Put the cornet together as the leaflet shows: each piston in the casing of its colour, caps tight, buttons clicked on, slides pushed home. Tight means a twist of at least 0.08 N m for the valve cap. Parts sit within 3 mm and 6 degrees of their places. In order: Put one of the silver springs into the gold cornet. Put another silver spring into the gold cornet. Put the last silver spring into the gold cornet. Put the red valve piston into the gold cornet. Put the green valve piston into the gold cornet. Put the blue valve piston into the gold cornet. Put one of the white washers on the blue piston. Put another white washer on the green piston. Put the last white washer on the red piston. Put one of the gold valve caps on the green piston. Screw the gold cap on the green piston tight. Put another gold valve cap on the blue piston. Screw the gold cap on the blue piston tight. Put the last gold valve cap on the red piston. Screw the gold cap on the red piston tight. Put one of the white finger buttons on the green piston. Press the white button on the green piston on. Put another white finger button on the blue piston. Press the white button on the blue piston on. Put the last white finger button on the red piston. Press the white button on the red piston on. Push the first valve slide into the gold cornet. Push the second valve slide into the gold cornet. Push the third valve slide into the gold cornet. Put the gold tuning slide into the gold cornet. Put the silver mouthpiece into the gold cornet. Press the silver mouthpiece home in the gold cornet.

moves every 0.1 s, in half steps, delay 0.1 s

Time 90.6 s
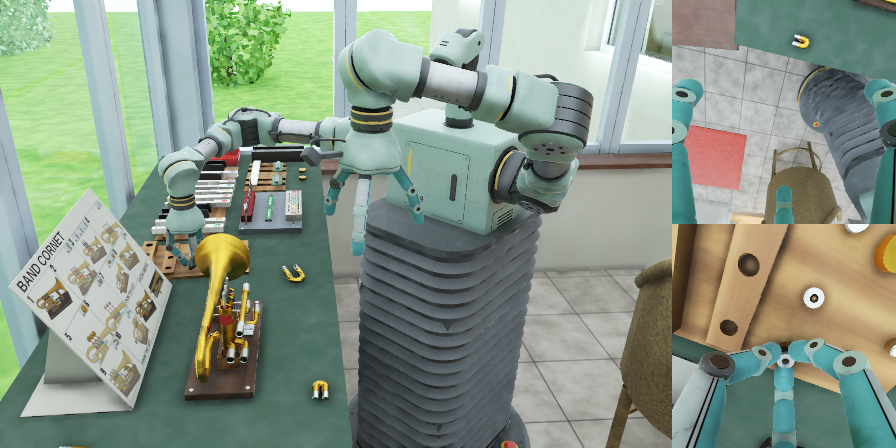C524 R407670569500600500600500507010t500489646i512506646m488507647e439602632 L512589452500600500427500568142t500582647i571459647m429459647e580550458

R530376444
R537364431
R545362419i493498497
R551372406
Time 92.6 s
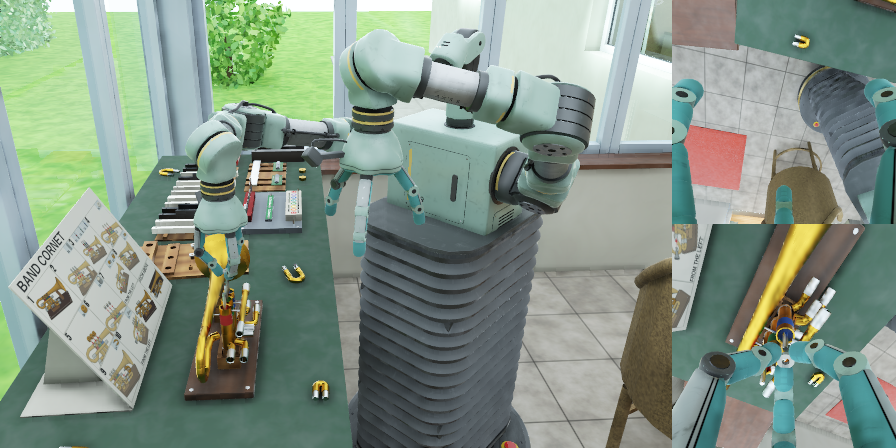C524 R447631488500600500600500506010t500489646i512507646m487507647e449581558 L513589452500600500427500568142t500582647i571459647m429459647e581549458

hold
hold
R502500501
R500502503
R499504504
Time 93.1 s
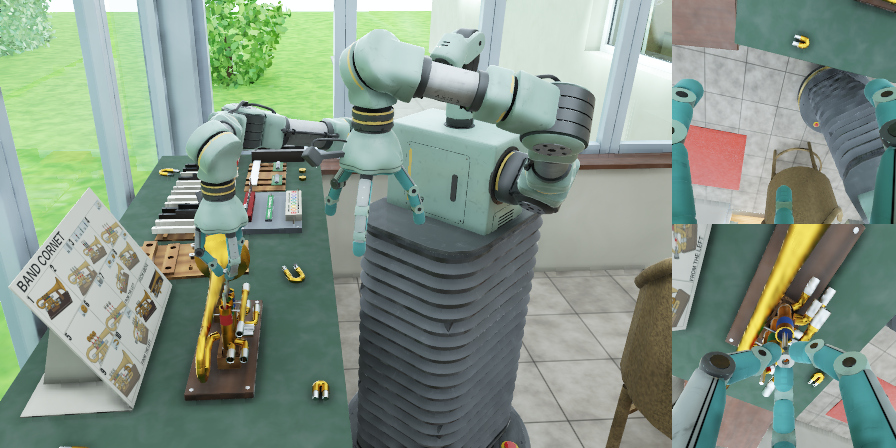C524 R448631488500600500600500507010t500489646i512507646m487507647e448581558 L513589452500600500427500568142t500582647i571459647m429459647e581550458

R499504504
R500506503
R502510501
R502514501
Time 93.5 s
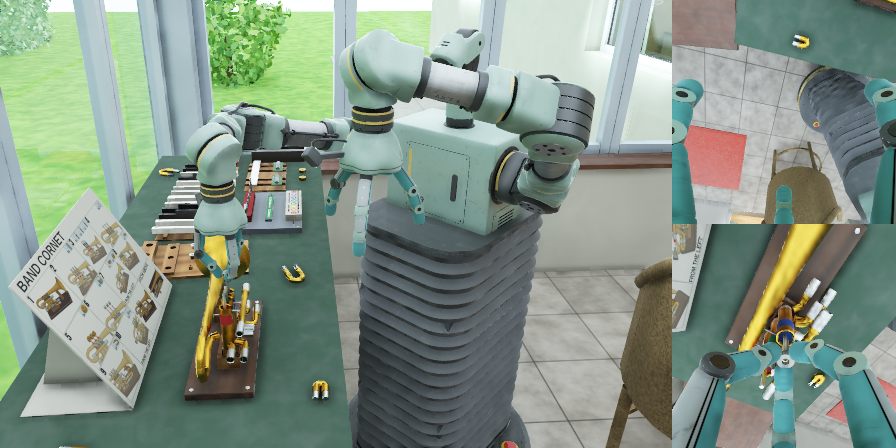C524 R447632488500600500600500507010t500489646i512507646m487507647e448582558 L513589452500600500427500568142t500582647i571459647m429459647e581550458

R502514501
R500510503
Rt500504498i494497497m508497496
hold
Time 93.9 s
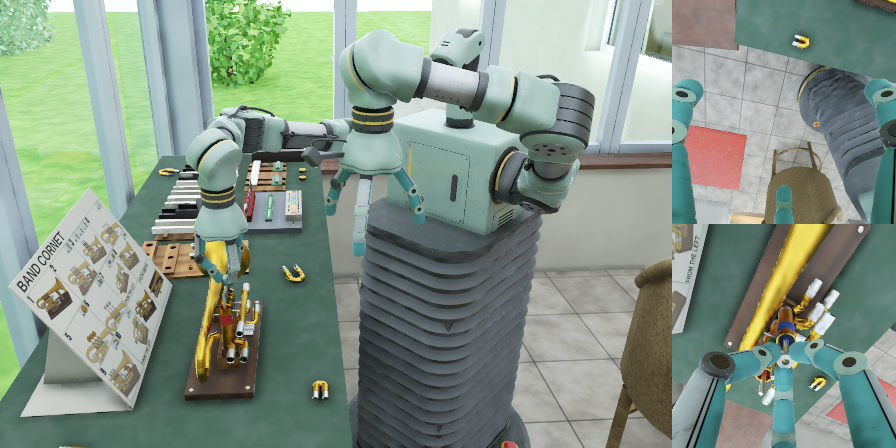C524 R447634488500600500600500507010t500489646i512507646m487507647e448583558 L513589452500600500427500568142t500582647i571459647m429459647e581550458

hold
R503490503
R503478503
R503468503
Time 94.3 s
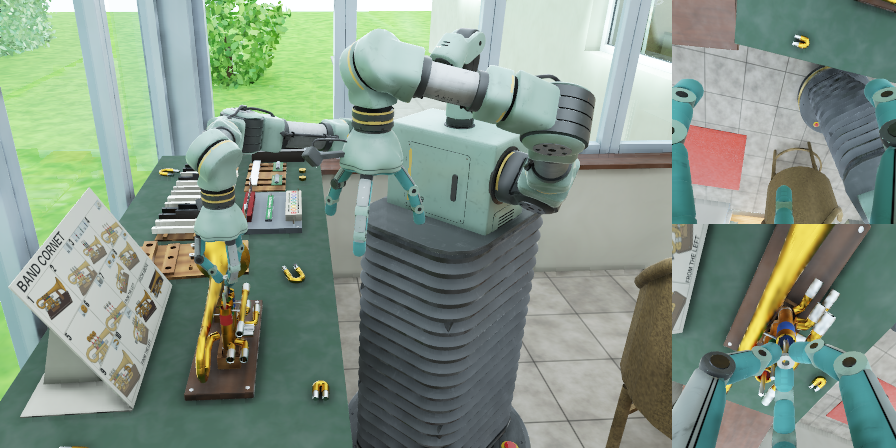C524 R447634488500600500600500507010t500489646i511507646m487508646e448583558 L513589452500600500427500568142t500582647i571459647m429459647e581550458

R502466501
hold
R502492501
R502504501
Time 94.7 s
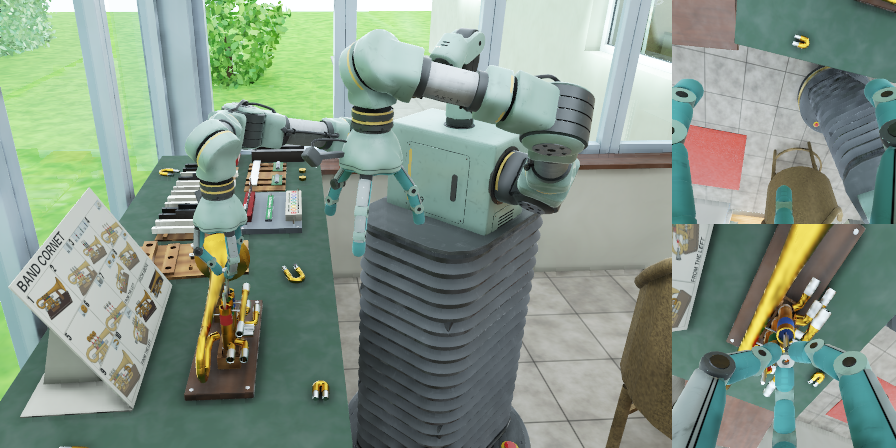C524 R447630488500600500600500506010t500489646i512507646m488508646e449580558 L513589452500600500427500568142t500582647i571459647m429459647e580550458

R502508501
hold
R503502503
Rm508495496
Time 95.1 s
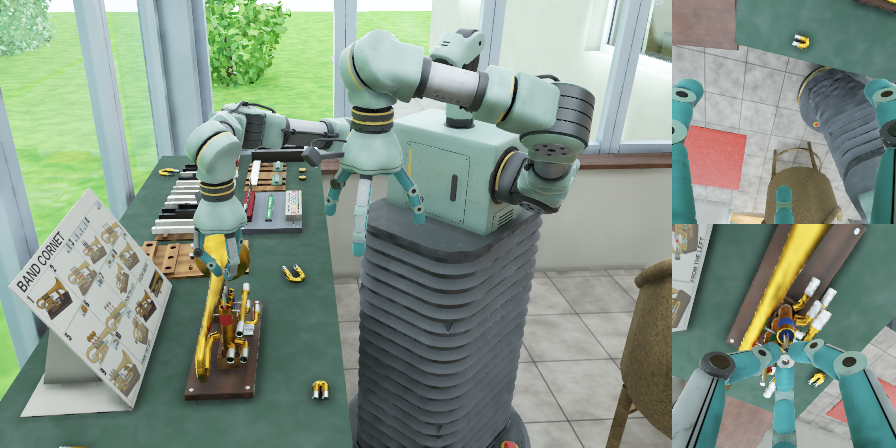C524 R447631488500600500600500507010t500489646i512507646m488508646e448581558 L512589452500600500427500568142t500582647i571459647m429459647e581550458

hold
hold
hold
hold
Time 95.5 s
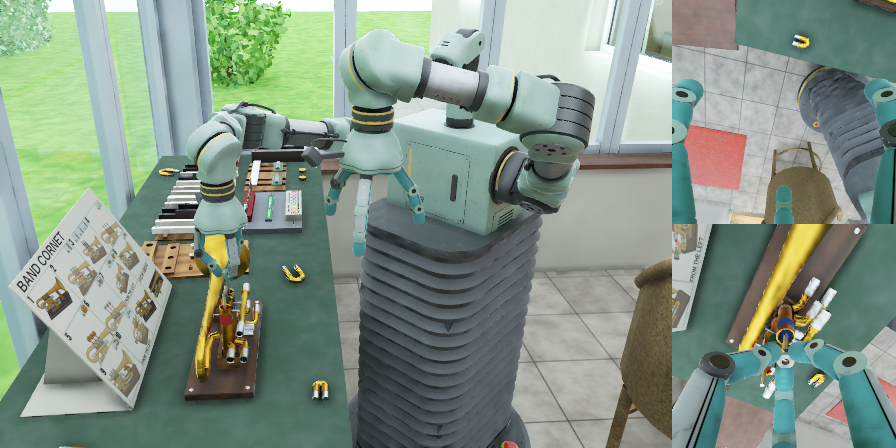C524 R447631488500600500600500507010t500489646i512507646m487507646e448581558 L513589452500600500427500568142t500582647i571459647m429459647e581550458

R502498504
R500498506
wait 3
R502500501
hold
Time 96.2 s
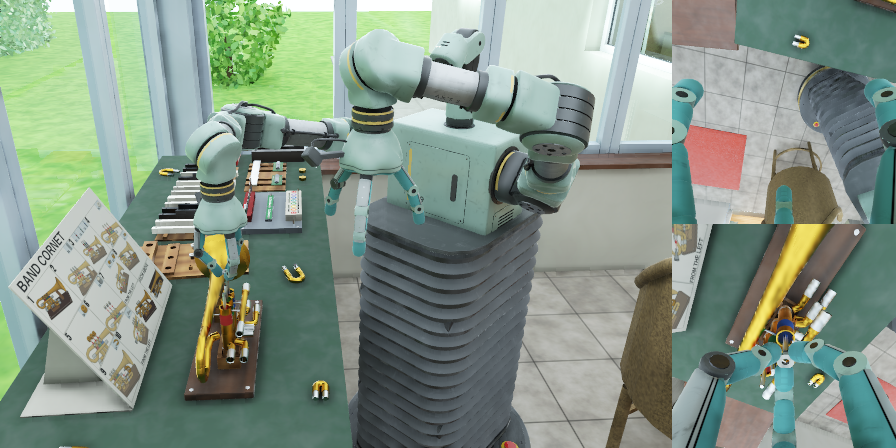C524 R447631488500600500600500507010t500489646i512507646m487507646e448581559 L513589452500600500427500568142t500582647i571459647m429459647e581550458

R502502501
R503502503
R503506503
R503510503
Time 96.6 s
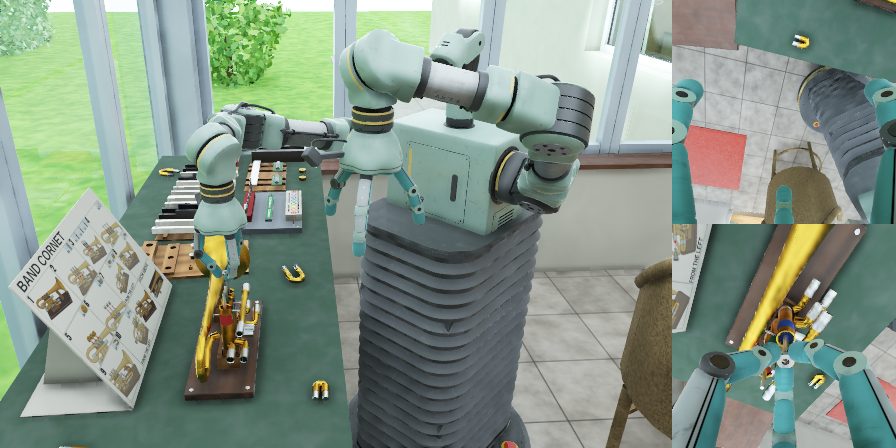C524 R447632488500600500600500507010t500489646i512507646m487507646e448581558 L513589452500600500427500568142t500582647i571459647m429459647e581550458

R502514501i495499497
R502514501
hold
hold
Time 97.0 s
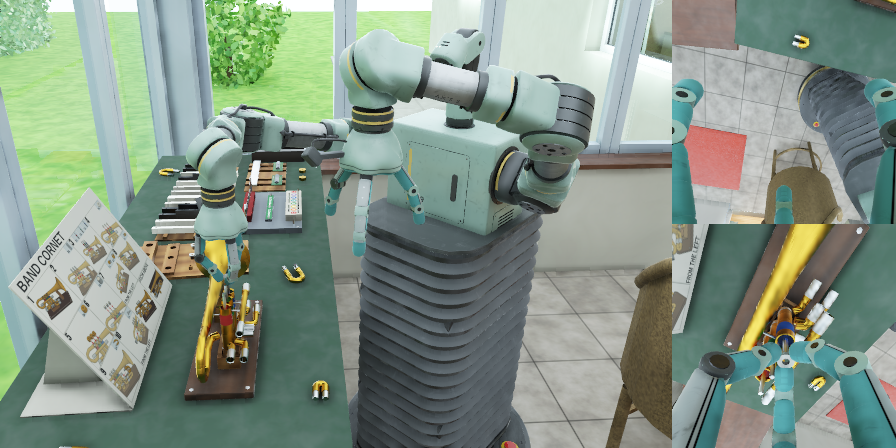C524 R447634488500600500600500507011t500489646i512507646m488507646e448583559 L513589452500600500427500568142t500582647i571459647m429459647e581550458

hold
hold
R503508503
R503518503
R502526501
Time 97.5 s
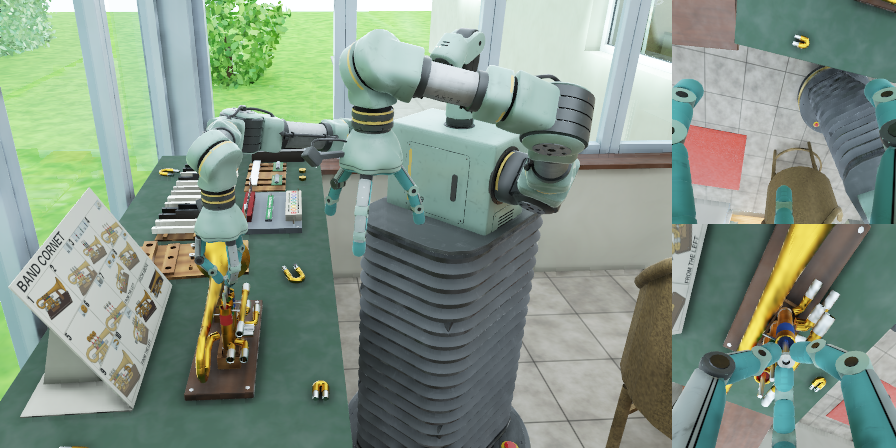C524 R447635488500600500600500507011t500489646i512508646m488507646e448583559 L513589452500600500427500568142t500582647i571459647m429459647e581550458

R502526501t500503499i496498499m506496497
R502518501t500501500i499499500m502499499
Rt500499500i501500500m499500500
Rt500498500i502501500m498501500
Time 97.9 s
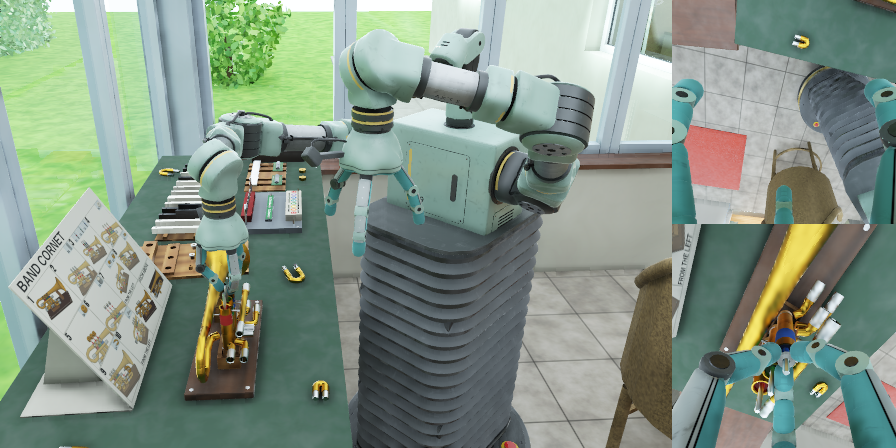C524 R447640488500600500600500507011t500488647i513508646m488507646e447586559 L512589452500600500427500568142t500582647i571459647m429459647e581550458

Rt500497499i503502499m497502500
Rt500496499i503503499m496503500
Rt500493500i504503500m493504501
Ri502501501m493504501
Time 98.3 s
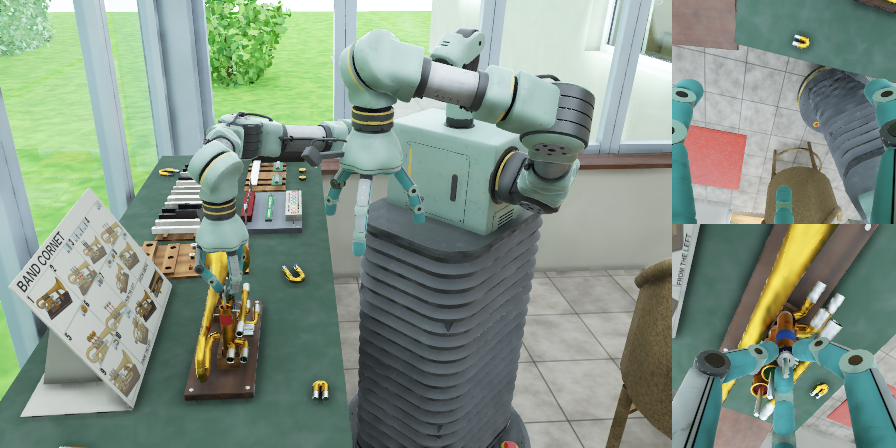C524 R447640488500600500600500507016t500485646i515509646m486508646e447587559 L513589452500600500427500568142t500582647i571459647m429459647e581550458

Ri502500501m492504501
Rm492504502
hold
Rm494503502
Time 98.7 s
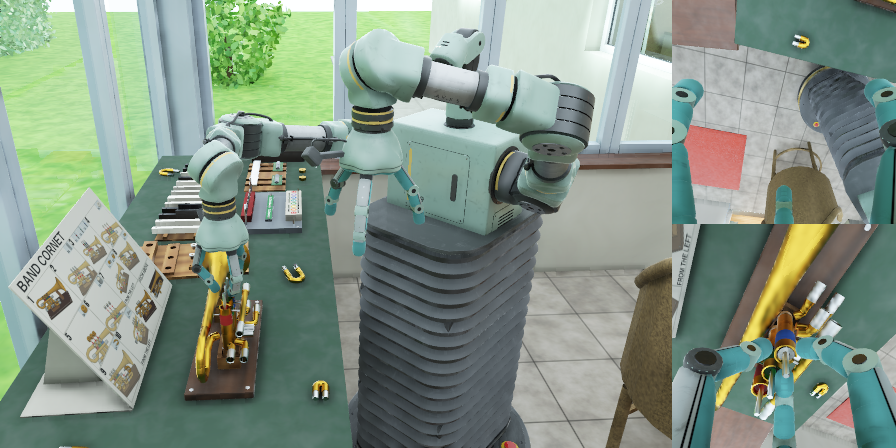C524 R447640488500600500600500507026t500479647i518510646m482511645e447587559 L513589452500600500427500568142t500582647i571459647m429459647e580550458

Rm495502502
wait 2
R502482504m497501502
R498462509
R490440529m500500501
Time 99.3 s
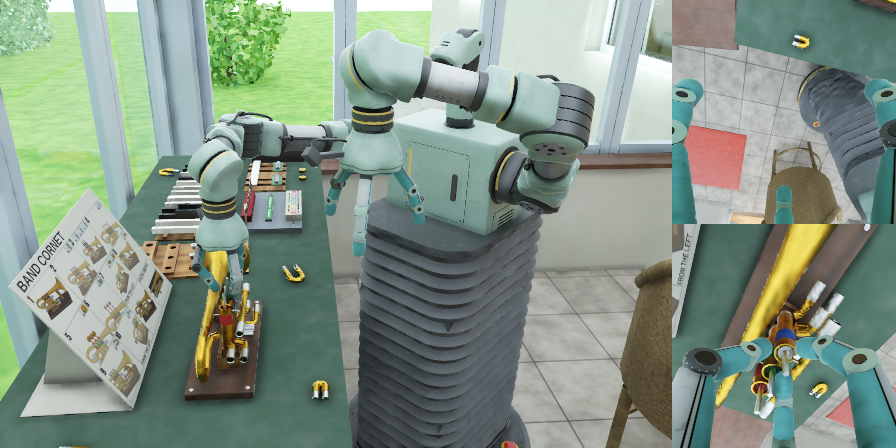C524 R447639488500600500600500507028t500479647i518510646m479512647e447586559 L513589452500600500427500568142t500582647i571459647m429459647e580550458

R478432555m504498499
R463440593
R448456622
R439470638
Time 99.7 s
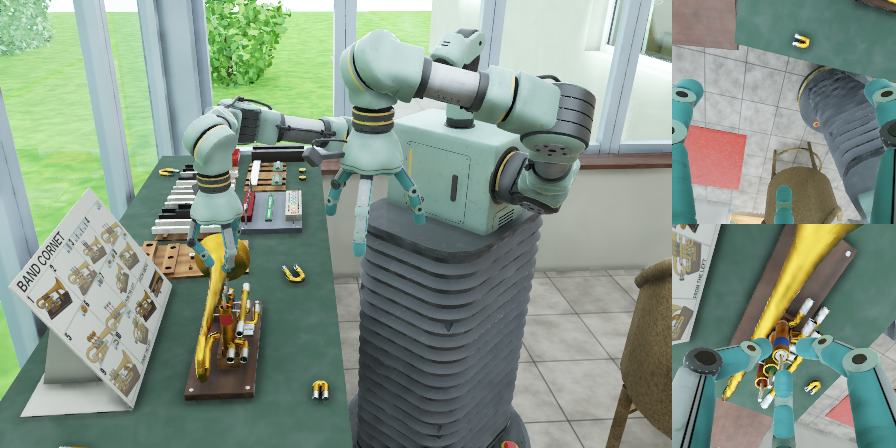C524 R443629498500600500600500507027t500479647i518510646m480511647e445580566 L513589452500600500427500568142t500582647i571459647m429459647e581549458

R437480644m501500500
R438490646
R440504644
R439520641
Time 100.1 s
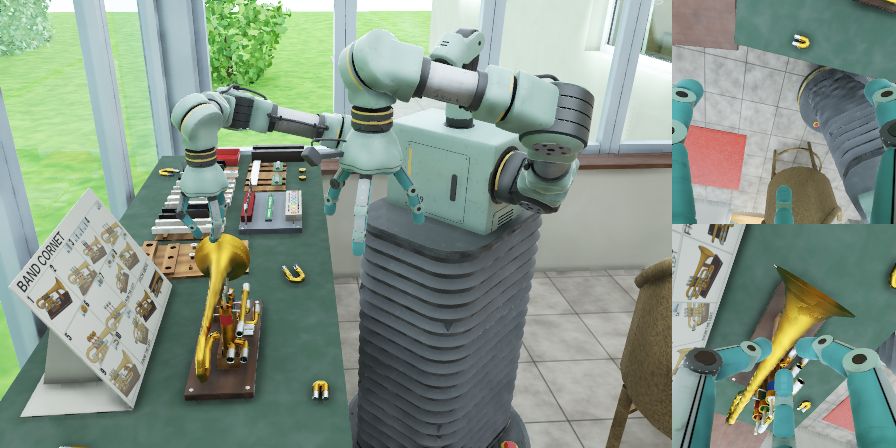C524 R432626521500600499600500506026t500479647i518510646m481511647e439578588 L512589452500600500427500568142t500582647i571459647m429459647e580550458

R441536640
R442550635
R444564630
R448576625
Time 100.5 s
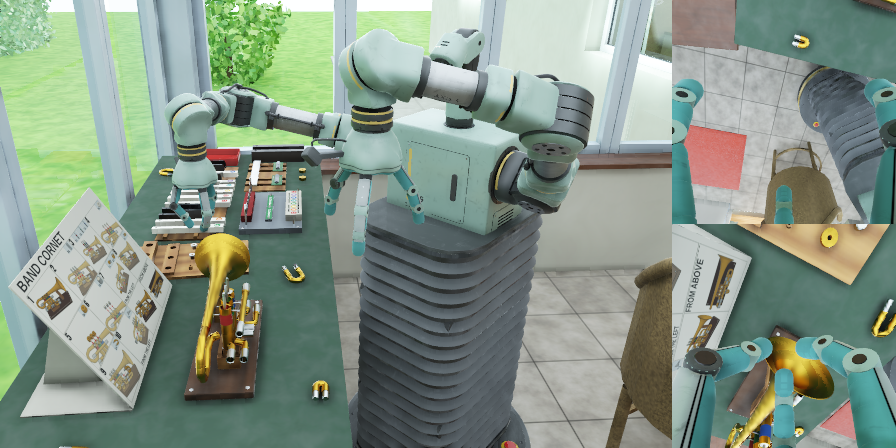C524 R422633544500600499600500507026t500479647i518510646m481511647e437583611 L512589452500600500427500568142t500582647i571459647m429459647e580550458

R451586619
R452592615
R453592613
R456588608
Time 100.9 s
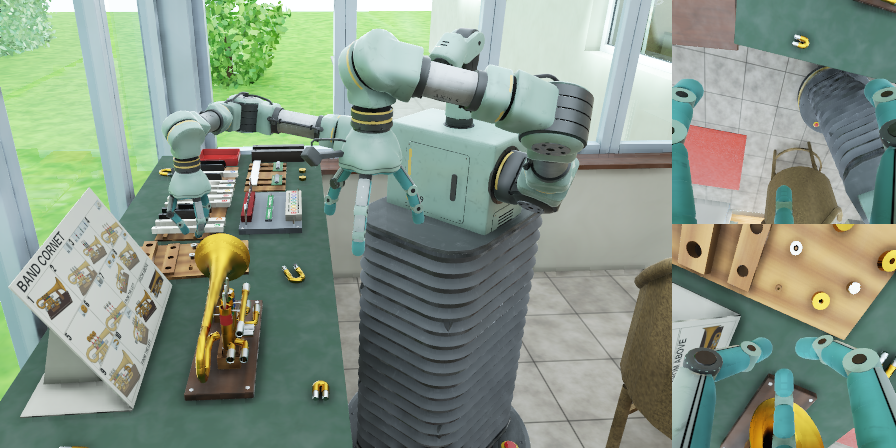C524 R413647564501600500600499507026t500479647i518510646m481511647e439592628 L512589452500600500427500568142t500582647i571459647m429459647e580550458

R458582602
R467566583
R474550563
R487528536
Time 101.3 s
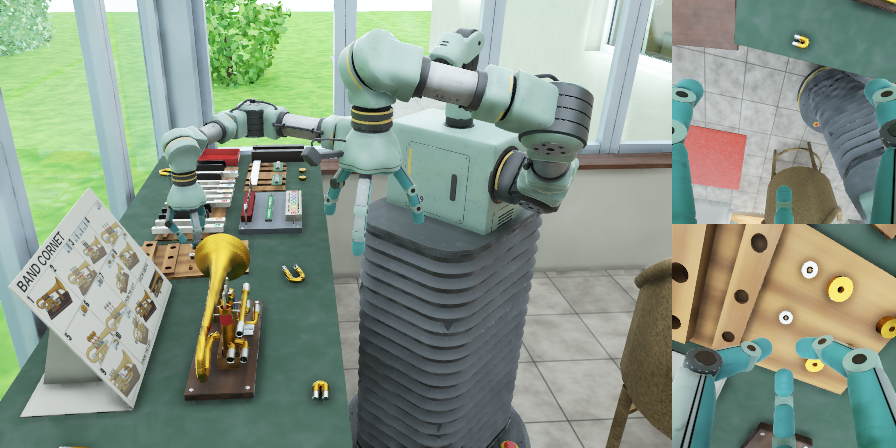C524 R407661580501600500600499507026t500479647i518510646m481511647e443598640 L512589452500600500427500568142t500582647i571459647m429459647e580550458

hold
hold
hold
hold
hold
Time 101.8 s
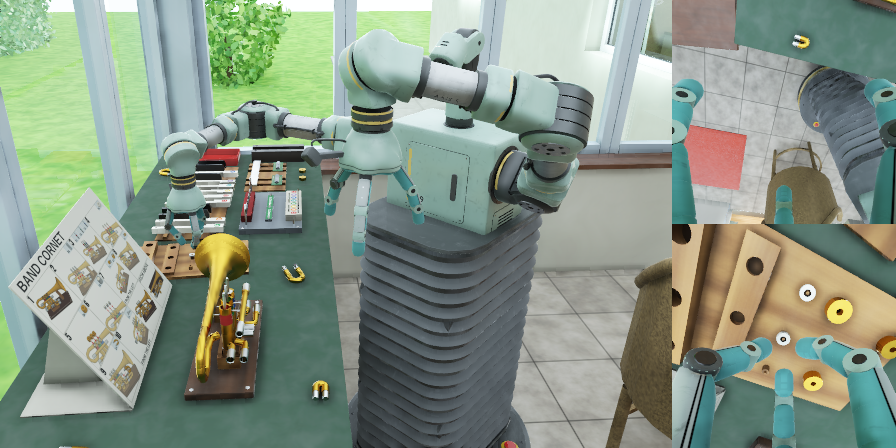C524 R405664584500600500600500507026t500479647i518510646m481511647e444600643 L512589452500600500427500568142t500582647i571459647m429459647e580550458

hold
hold
R503496497
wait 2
R503496500
hold
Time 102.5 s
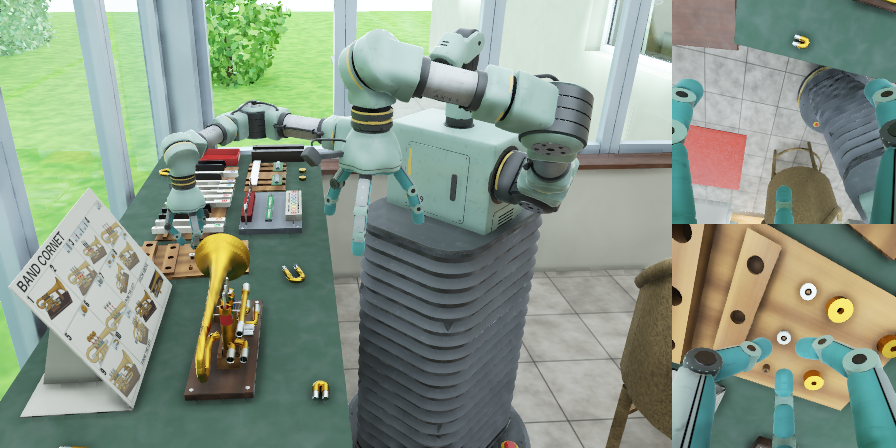C524 R405664583500600500600500507026t500479647i518510646m481511647e444600642 L512589452500600500427500568142t500582647i571459647m429459647e580550458

hold
R503508500
R503522500
R503532503
R502536501t500504500i497498500m504498500
R503536503t500505500i496498500m505497500
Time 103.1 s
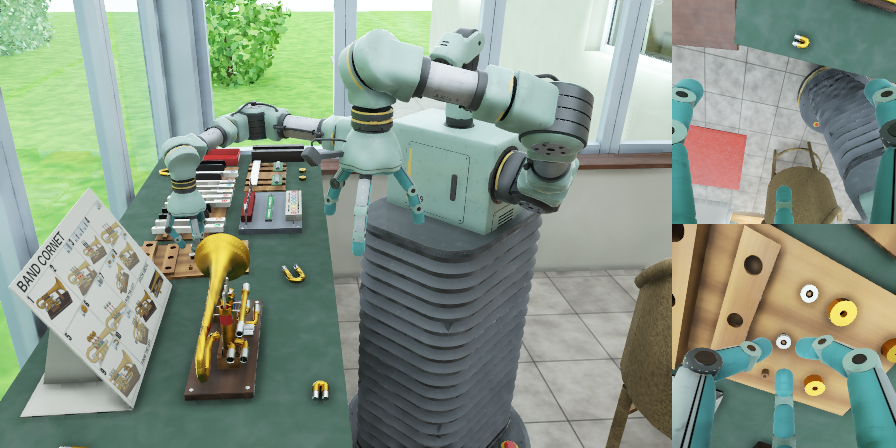C524 R405667583500600500600500507026t500479647i518510646m481511647e444601642 L512589452500600500427500568142t500582647i571459647m429459647e580550458

R503532500t500505500i496498500
R503522500t500505500i496498500m505497500
Rt500505500i496498500m505497500
Rt500505500i496498500m505497500
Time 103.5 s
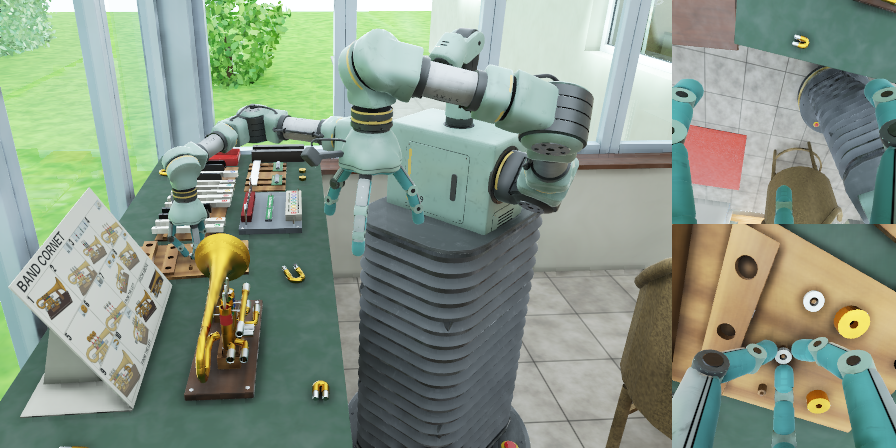C524 R405673583500600500600500507016t500485647i514508647m486508647e443602642 L512589452500600500427500568142t500582647i571459647m429459647e580550458

Rt500501499i499499499m502499499
Rt500503498i495497497m506497497
Rt500505497i492496496m508495495
Ri493496496
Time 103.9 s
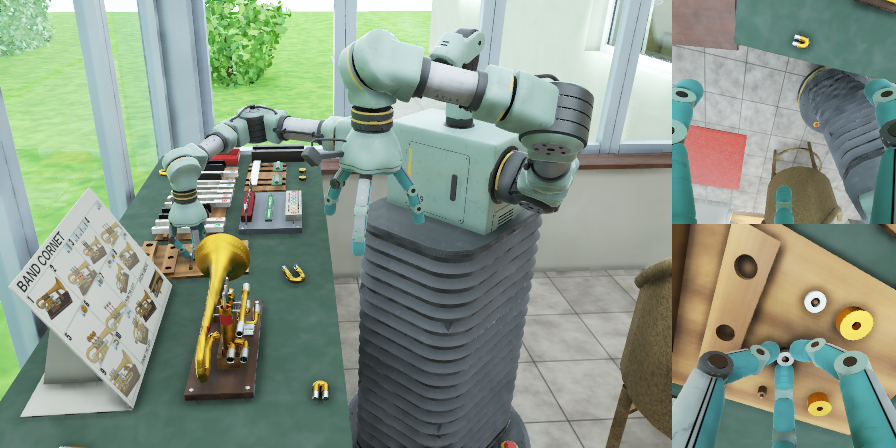C524 R405673583500600500600500507012t500487647i513507647m488507647e443603642 L512589452500600500427500568142t500582647i571459647m429459647e580550458

Rm507496496
hold
Ri494497497
R504486498
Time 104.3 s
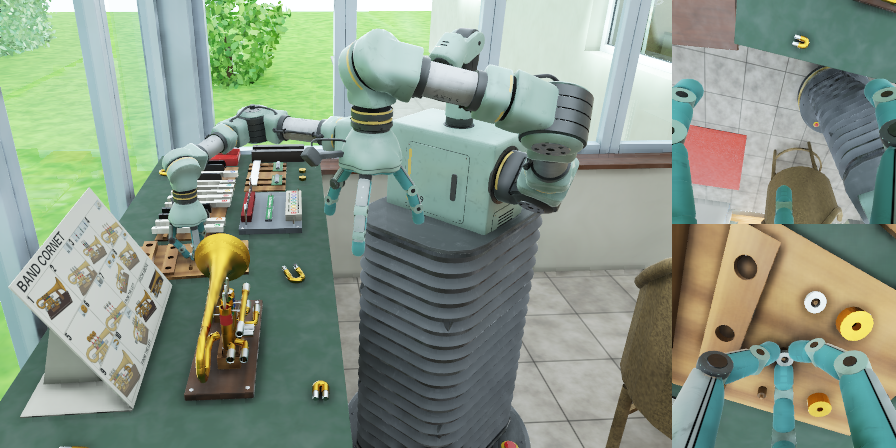C524 R405673583500600500600500507011t500487646i512506646m488506647e443603642 L512589452500600500427500568142t500582647i571459647m429459647e580550458

R505468494
R513444477
R524424449
R536410420
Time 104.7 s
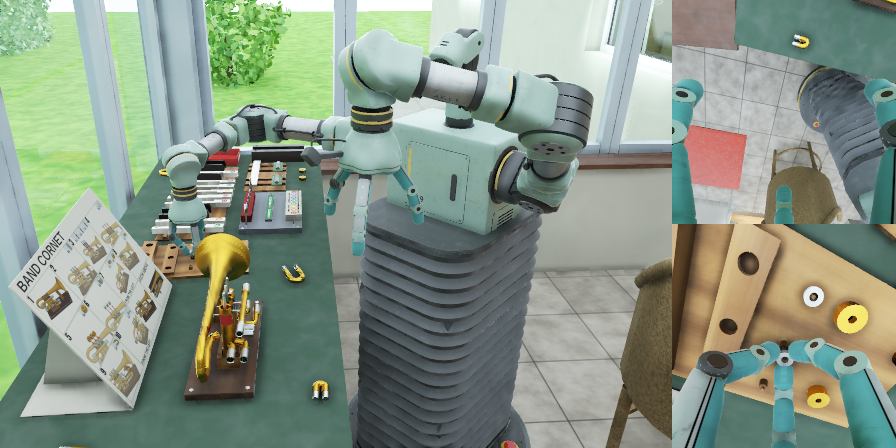C524 R405671583500600500600500506011t500487646i512506646m488506647e443602642 L512589452500600500427500568142t500582647i571459647m429459647e580550458

R546400399e474456429
R551394388
R554388385
R555390383
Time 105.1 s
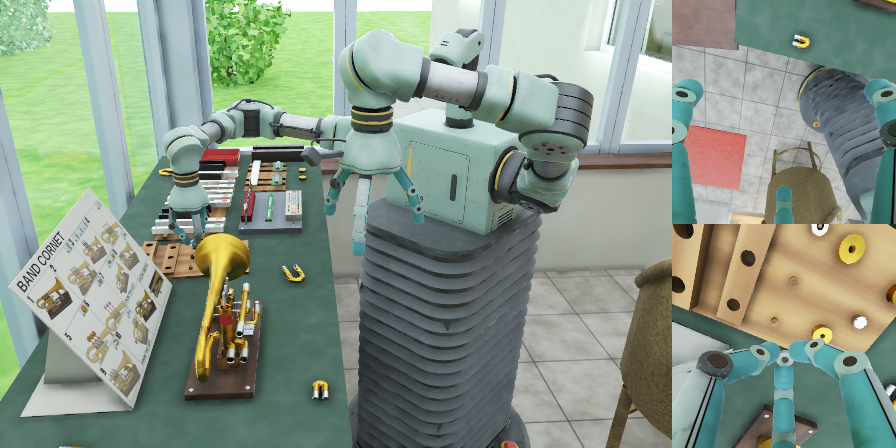C524 R411657570500600500600500507011t500487646i512506646m488506647e440596632 L512589452500600500427500568142t500582647i571459647m429459647e580550458

R556392382
R559400376
R560410369
R562424363
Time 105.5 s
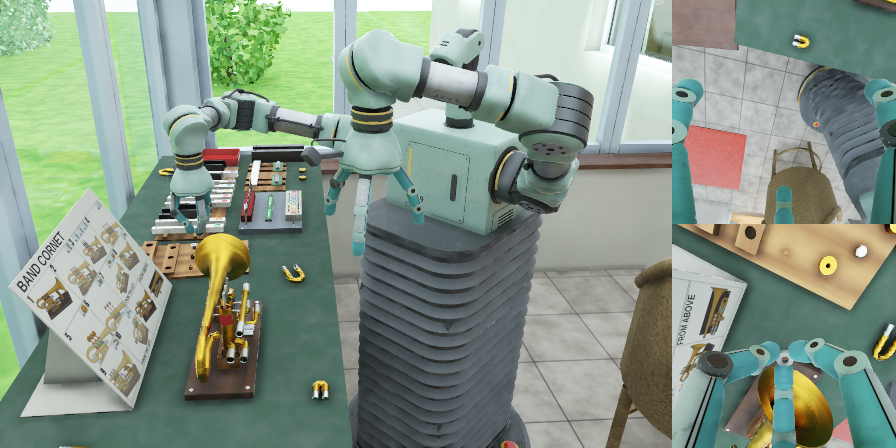C524 R420637548500600500600500507011t500487646i512506646m488506647e437586616 L512589452500600500427500568142t500582647i571459647m429459647e580550458

R565440357
R567456354
R568474350
R570490348
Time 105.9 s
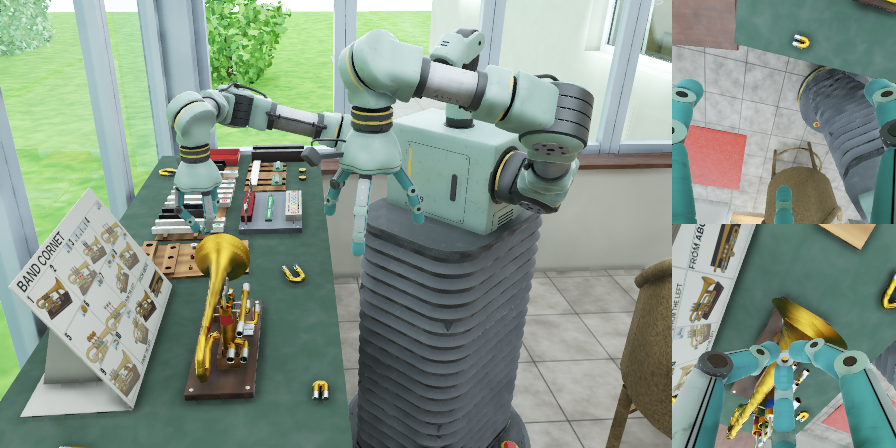C524 R430626524500600500600500507011t500487646i512506646m488506647e438578593 L512589452500600500427500568142t500582647i571459647m429459647e580550458

R570504348
R569510353i494498497
R564512361
R555516383
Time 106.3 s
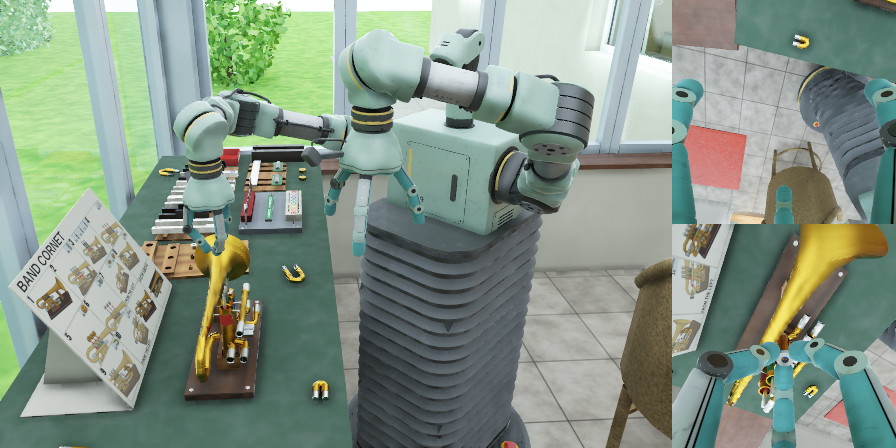C524 R441626499500600501600500506011t500487646i512506646m488506647e445577568 L512589452500600500427500568142t500582647i571459647m429459647e580550458

R542522417
R524522452
R510514480
R504504495
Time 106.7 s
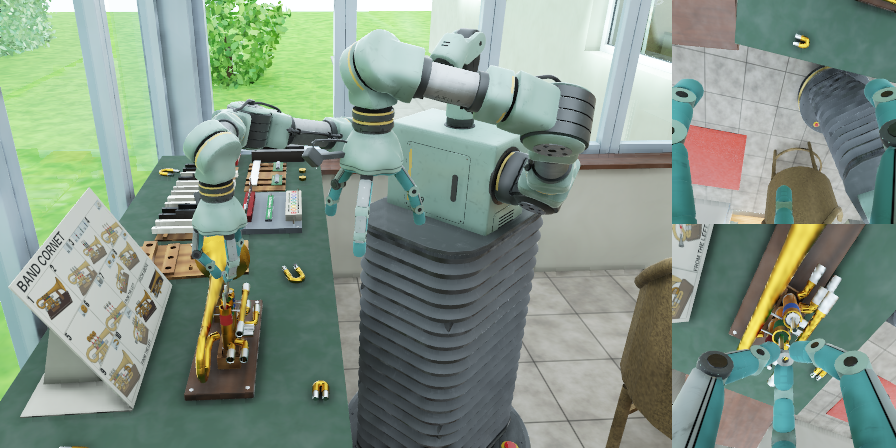C524 R448630482500600501600500506011t500487646i512507646m488506647e453579552 L513589451500600500427500568142t500582647i571459647m429459647e581550458

hold
hold
hold
hold
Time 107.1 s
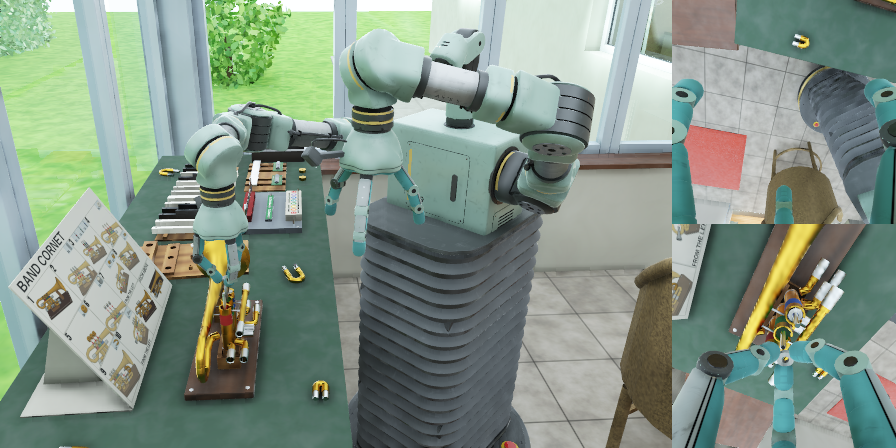C524 R449630481500600500600500507011t500487646i512507646m488506647e453580551 L513589452500600500427500568142t500582647i571459647m429459647e581549458

hold
R500498503
R500500506
hold
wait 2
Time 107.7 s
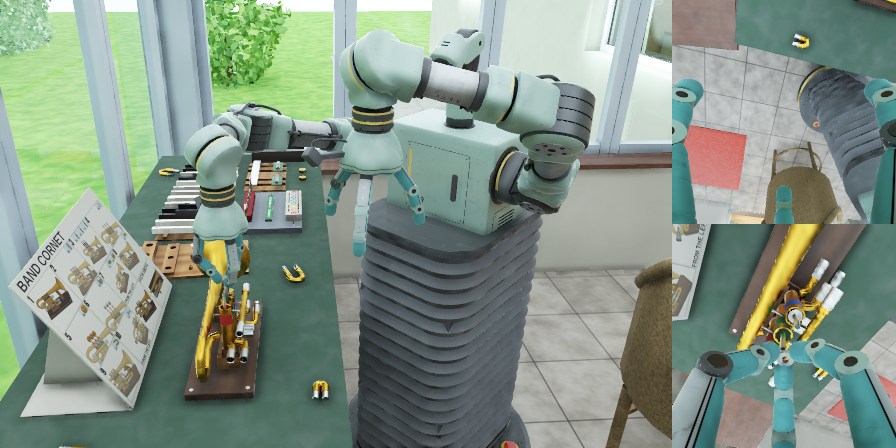C524 R449631481500600500600500507011t500487646i512507646m488506647e453580552 L513589452500600500427500568142t500582647i571459647m429459647e581550458

hold
R502498501
R499500502
R499502502i495497498
R499504502
R500506500
R502510501
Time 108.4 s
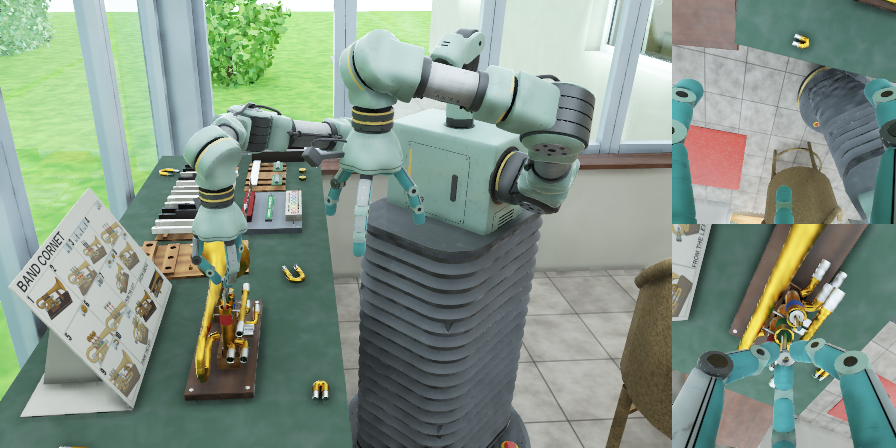C524 R448631481500600500600500507011t500487646i513507646m489506647e453580552 L513589452500600500427500568142t500582647i571459647m429459647e581550458

R502514501
R502514504
R500510503
hold
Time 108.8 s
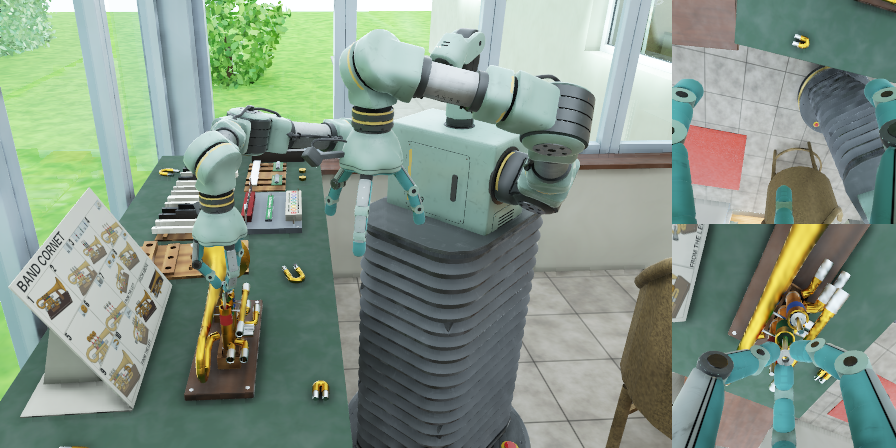C524 R448634481500600500600500507011t500487646i513507646m489506646e452582552 L513589452500600500427500568142t500582647i571459647m429459647e581550458

hold
R503498503
hold
hold
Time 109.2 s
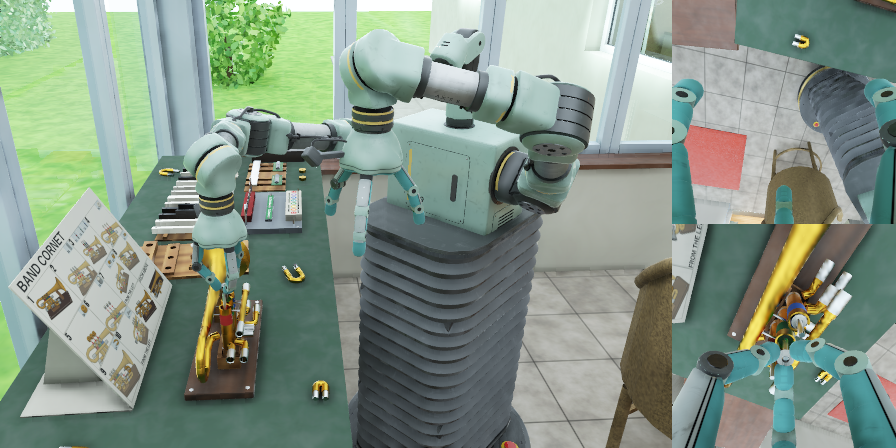C524 R448635481500600500600500507011t500487646i513507646m489506646e452582552 L513589452500600500427500568142t500582647i571459647m429459647e581550458

R502506501
R500516503
R500526503
R502526504t500504498i495497498m505498497
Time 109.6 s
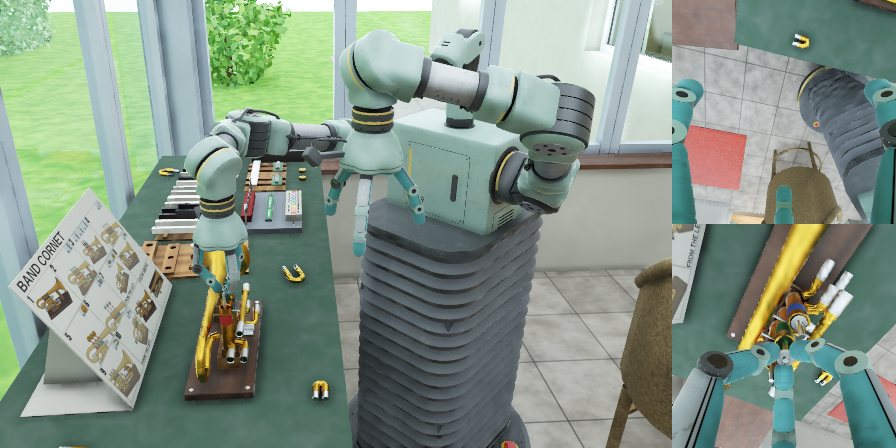C524 R448636481500600500600500507011t500487646i513507646m489506646e452583552 L513589452500600500427500568142t500582647i571459647m429459647e581550458

R503518503t500501499i498499499m502499499
R503508503t500499500i501500500m499500500
Rt500498500i502501500m498501500
Rt500497500i503502500m497501500
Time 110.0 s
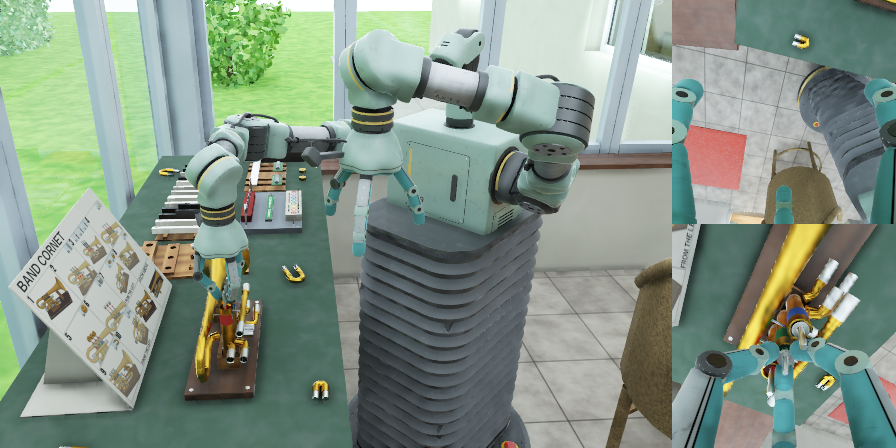C524 R448639481500600500600500506013t500486646i514507647m488507647e451585552 L513589452500600500427500568142t500582647i571459647m429459647e581550458

Rt500496500i504503500m496502500
Rt500494500m495503500
Ri503502500
Rm496502500
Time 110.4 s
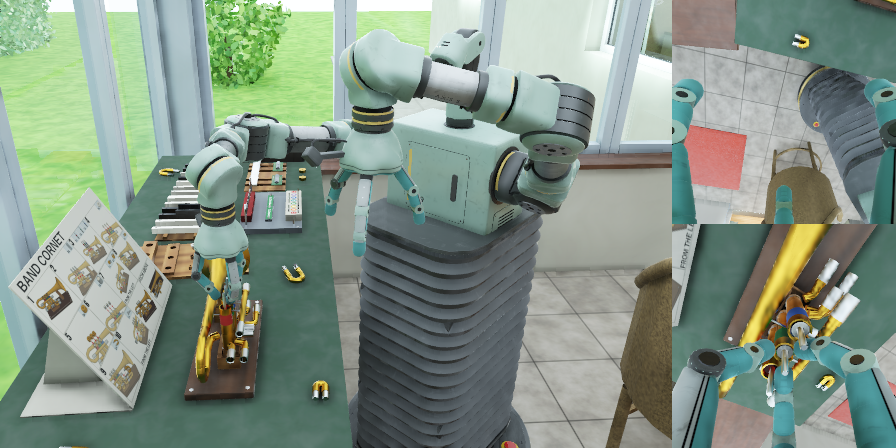C524 R448639481500600500600500507022t500481646i517510646m484509646e451585552 L513589452500600500427500568142t500582647i571459647m429459647e581550458

Ri502501500
hold
Rm500500501
Ri500500501
hold
hold
Rm500501500
Ri500500499
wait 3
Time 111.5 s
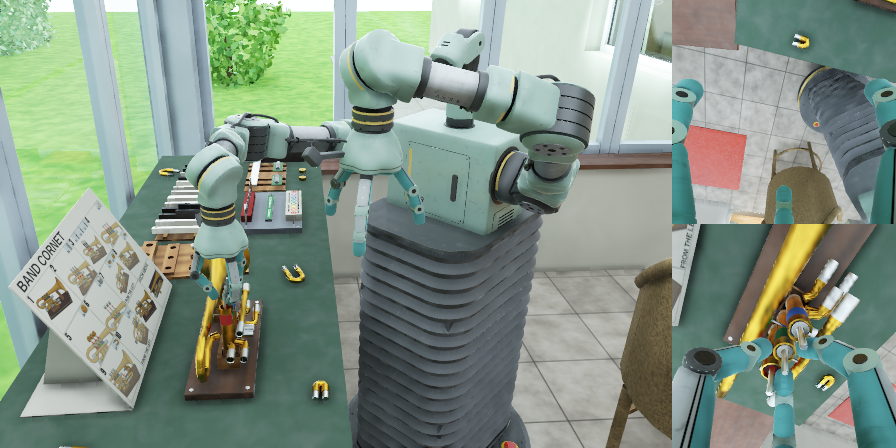C524 R448639481500600500600500507026t500479646i518510646m482511647e451585552 L513589452500600500427500568142t500582647i571459647m429459647e581550458

R500478503
R499458510i500500501
R488436535500502500500
R477432565500504500500
R461444604500508500500
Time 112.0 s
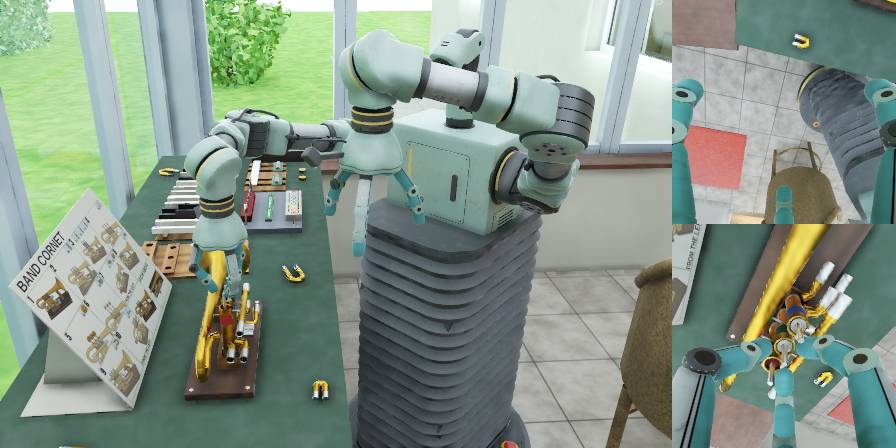C524 R448635482500600500600500506026t500479646i518511647m482511647e451582553 L513589452500600500427500568142t500582647i571459647m429459647e581550458

R449462631500510500500
R443474647500512500500
R440480653500512500500
R442486654500512500500
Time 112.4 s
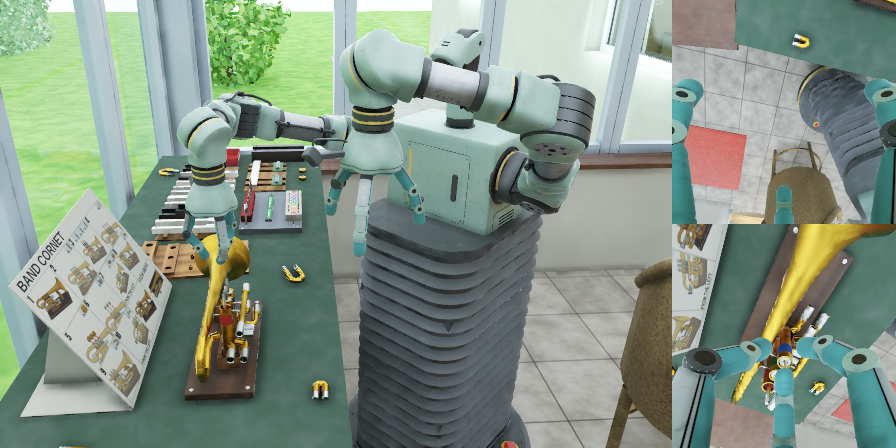C524 R441627498500600500600500502026t500479646i518511647m482511647e443578572 L513589452500600500427500568142t500582647i571459647m429459647e581550458

R443492652500512500500
R443504652501512498500
R444516651501512498500
R444530648503512500500
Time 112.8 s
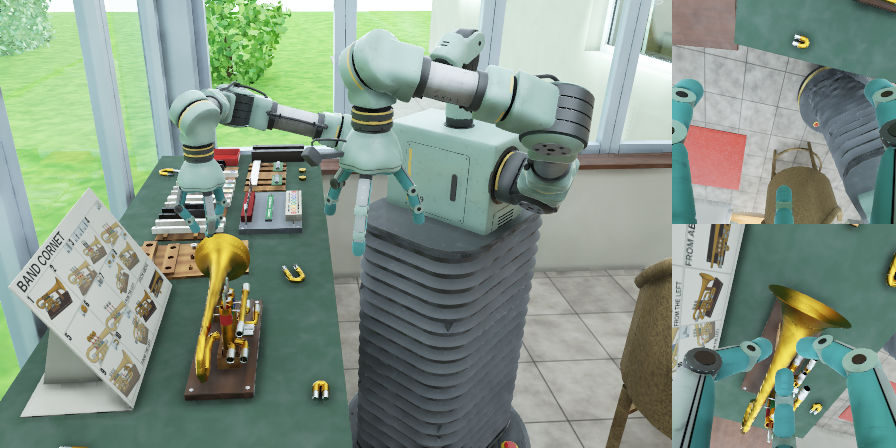C524 R430626527500600499600500494026t500479646i518511647m482511647e438578596 L512589452500600500427500568142t500582647i571459647m429459647e580550458

R445544647502512501500
R448556641502512501500
R449566636500512500500
R450576632500512500500
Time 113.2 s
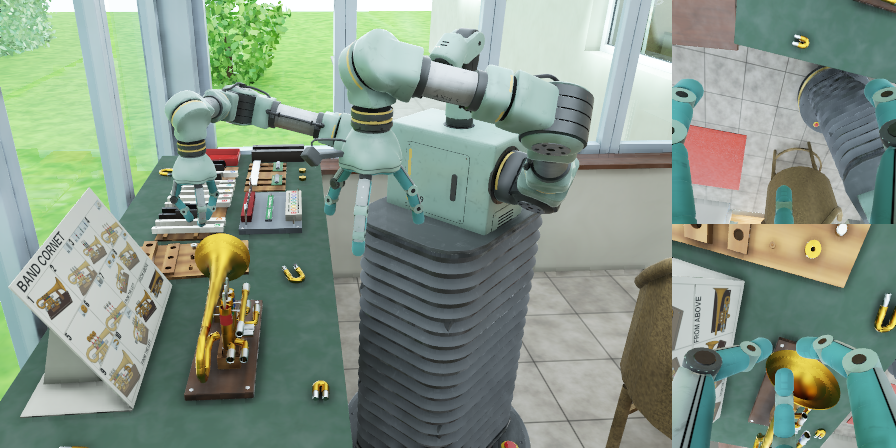C524 R420633551500600500599500487026t500479646i518511647m482511647e438584619 L512589452500600500427500568142t500582647i571459647m429459647e580550458

R453582629500512500500
R453586629502512501500
R453584626502512501500
R454582622502512501500
